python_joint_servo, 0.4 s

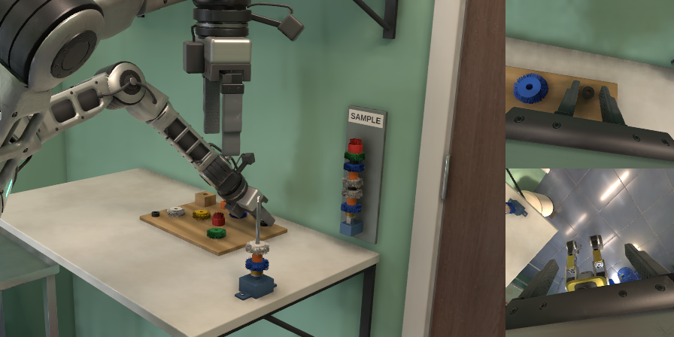R joints 152 25 -120 85 -36 99 -131, 382 -129 1226, 0 0 -100, 0 -100 0, 110. L joints -66 146 4 69 61 -10 -75, 622 510 869, 64 32 -70, 45 -89 0, 33. Torso joints 377. Base. Camera 225 -895 1402, 24 93 -27, 97 -25 3
right.servo_j([2.661, 0.433, -2.100, 1.475, -0.637, 1.736, -2.293])
right.gripper.move(0.110)
left.servo_j([-1.158, 2.541, 0.066, 1.207, 1.059, -0.175, -1.314])
left.gripper.move(0.033)
torso.move(0.377)
base.move(0.000, 0.000, 0.000)

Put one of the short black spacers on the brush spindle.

right.servo_j([2.661, 0.434, -2.100, 1.476, -0.637, 1.735, -2.293])
left.servo_j([-1.158, 2.565, 0.030, 1.201, 1.100, -0.151, -1.316])
left.gripper.move(0.000)
